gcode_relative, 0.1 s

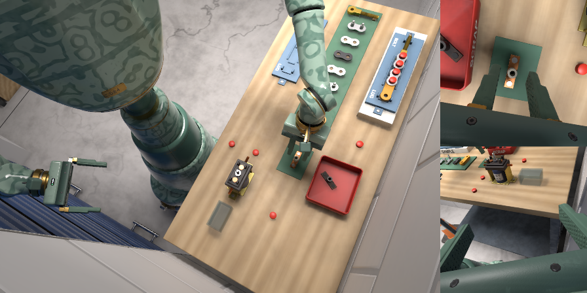R 298 -158 179, 38 82 -42, 90 -43 -3, 110. L 422 369 71, 20 -25 -95, -79 -61 0, 34. Base. Camera 655 156 925, -38 2 -92, 41 90 -15

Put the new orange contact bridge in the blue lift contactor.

T2 G91 G1 X-1.2 Y-0.8 Z-10.4
